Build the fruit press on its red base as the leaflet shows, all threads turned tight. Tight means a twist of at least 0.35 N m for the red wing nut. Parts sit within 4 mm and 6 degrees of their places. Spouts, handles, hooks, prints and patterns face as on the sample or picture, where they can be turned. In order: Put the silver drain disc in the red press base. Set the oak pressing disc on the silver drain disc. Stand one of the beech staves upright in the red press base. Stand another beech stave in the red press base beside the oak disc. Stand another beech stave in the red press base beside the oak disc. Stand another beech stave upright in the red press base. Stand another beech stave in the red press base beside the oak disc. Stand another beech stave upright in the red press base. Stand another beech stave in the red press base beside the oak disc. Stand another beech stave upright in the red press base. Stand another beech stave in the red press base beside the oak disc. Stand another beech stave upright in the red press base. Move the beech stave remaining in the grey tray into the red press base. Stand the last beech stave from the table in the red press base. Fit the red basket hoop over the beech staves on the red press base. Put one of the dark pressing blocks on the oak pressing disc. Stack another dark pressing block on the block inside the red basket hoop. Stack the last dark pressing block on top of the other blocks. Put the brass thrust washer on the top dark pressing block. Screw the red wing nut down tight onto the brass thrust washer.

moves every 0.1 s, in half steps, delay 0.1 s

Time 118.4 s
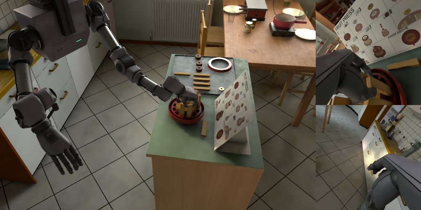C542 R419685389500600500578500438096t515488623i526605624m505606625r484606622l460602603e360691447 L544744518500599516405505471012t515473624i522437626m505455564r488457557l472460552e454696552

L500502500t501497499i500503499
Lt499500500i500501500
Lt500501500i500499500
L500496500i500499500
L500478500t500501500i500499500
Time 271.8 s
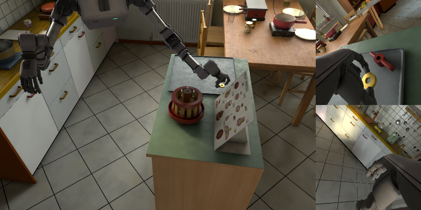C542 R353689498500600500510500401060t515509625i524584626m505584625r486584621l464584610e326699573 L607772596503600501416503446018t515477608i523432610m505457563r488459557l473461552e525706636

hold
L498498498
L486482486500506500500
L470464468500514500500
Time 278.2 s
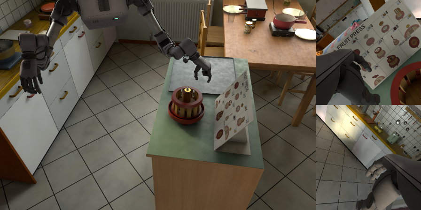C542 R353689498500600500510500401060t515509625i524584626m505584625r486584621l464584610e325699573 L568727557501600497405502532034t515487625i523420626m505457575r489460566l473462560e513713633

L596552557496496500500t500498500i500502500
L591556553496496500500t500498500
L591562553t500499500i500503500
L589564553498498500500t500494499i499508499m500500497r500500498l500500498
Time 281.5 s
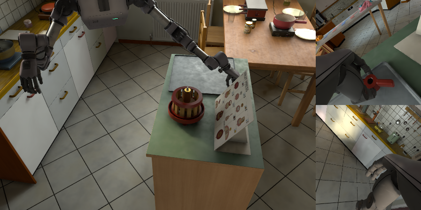C542 R353689498500600500510500401060t515509625i524584626m505584625r486584621l464584610e326699573 L624771594499600491403501523013t513474624i522435625m505457571r489460563l473462557e534699646

L500464498m500500497r500500497l500500498
L502478498
Lt505480494m500500497r500499497l500499498
L500498500
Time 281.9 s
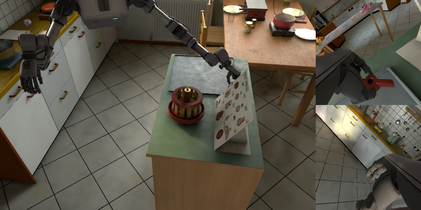C542 R353689498500600500510500401060t515509625i524584626m505584625r486584621l464584610e326699573 L624764594500600491403502523013t513474624i522435626m505456567r489460559l473462554e536697651

Lm500500497r500499498l500499498
hold
L498494496500502502500
L482484484m500499499r500499499l500499499
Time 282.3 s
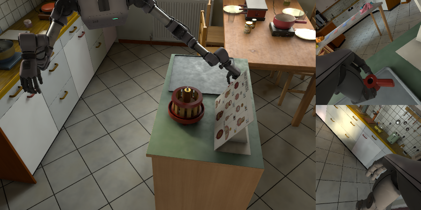C542 R353689498500600500510500401060t515509625i524584626m505584625r486584621l464584610e326699573 L624764594499600491403501523013t513474624i522435626m505456564r488459557l473461552e536697651

L460470467500504500500
L438450453500508500500
L423432445500510502500
L416420442500510504500
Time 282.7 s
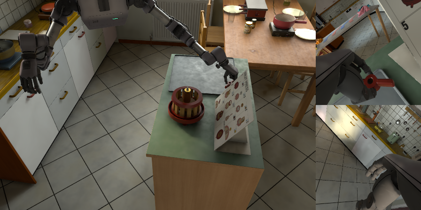C542 R353689498500600500510500401060t515509625i524584626m505584625r486584621l464584610e326699573 L616758588499600491404501527014t513474624i522435626m505456563r488458556l472460551e536698656

L412416442500510504500
L414418444500510502500
L412422444500510502500
L406426439500512504500
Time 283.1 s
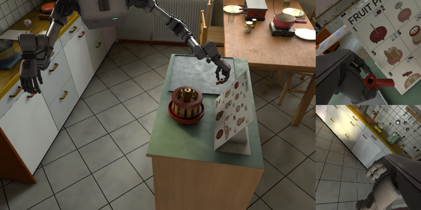C542 R353689498500600500510500401060t515509625i524584626m505584625r486584621l464584610e326699573 L598742576497600492406500533014t514474624i522435626m505455563r488458556l472460551e536696661

L406434439502510504500
L403440436502510504500
L397446430500510504500t505480494i498521492r500499500l500499499
L399456430500510502500
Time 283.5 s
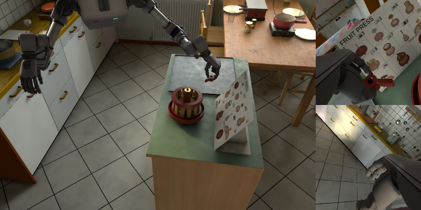C542 R353689498500600500510500401060t515509625i524584626m505584625r486584621l464584610e326699573 L578728563495600493408498540014t514474624i522435626m505455563r488458556l472460551e530703651

L396464428500512502500
L396472426502512502500
L398480428502510502500
L418490442500508502500
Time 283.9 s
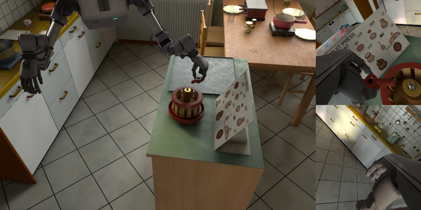C542 R353689498500600500510500401060t515509625i524584626m505584625r486584621l464584610e326700573 L556720549494600494412497547014t514474624i522435626m505455563r488457556l472459551e511713628

L442500459500506502500
L471502477
L489500491
hold
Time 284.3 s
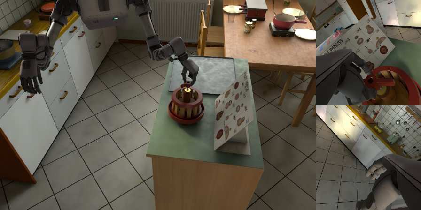C542 R353689498500600500510500401060t515509625i524584626m505584625r486584621l464584610e326699573 L543720539492600495414496551014t515474624i522435626m505455563r488457556l472459550e496715616

hold
hold
L500500500498500496500
L500502502495500493500
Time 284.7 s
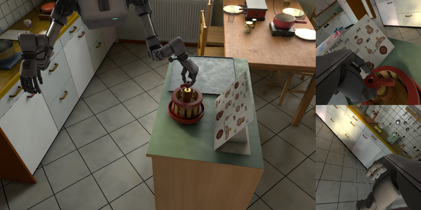C542 R353689498500600500510500401060t515509625i524584626m505584625r486584621l464584610e326699573 L543720539492600495414496551014t515474624i522435626m505455563r488457556l472459550e496715616

L498506502495500495500
L500508502
L500508500
L500508500
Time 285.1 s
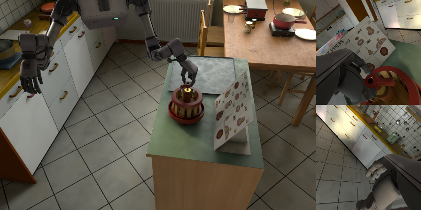C542 R353689498500600500510500401060t515509625i524584626m505584625r486584621l464584610e326699573 L543721539496600492414500551014t515474624i522435626m505455563r488457556l472459550e494716618

L500510500
L502510500
L502510500
L500512502
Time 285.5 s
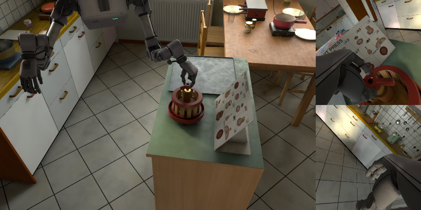C542 R353689498500600500510500401060t515509625i524584626m505584625r486584621l464584610e326699573 L543723539496600492414501551014t515475624i522435626m505455563r488457556l472459550e494717619

L500498502
hold
hold
hold
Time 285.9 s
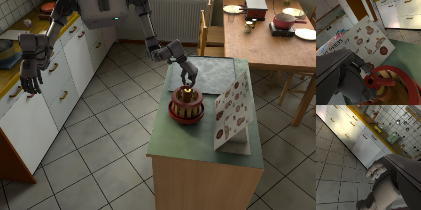C542 R353689498500600500510500401060t515509625i524584626m505584625r486584621l464584610e326699573 L543723539496600492414500551014t515475624i522436626m505455563r488457556l472459550e494717619

hold
hold
L500500500500516500500
L500500500500532500500
L502500500500540500500
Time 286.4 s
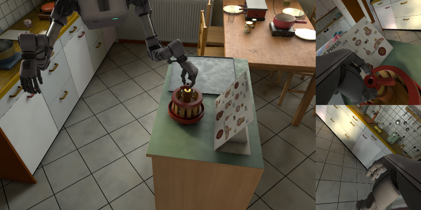C542 R353689498500600500510500401060t515509625i524584626m505584625r486584621l464584610e326699573 L543723539495600493418500557014t515475624i522436626m505455563r488457556l472459550e495717620

L502500500500540500500
L500500500500540500500
L500502500500538500500
L500502500500524500500
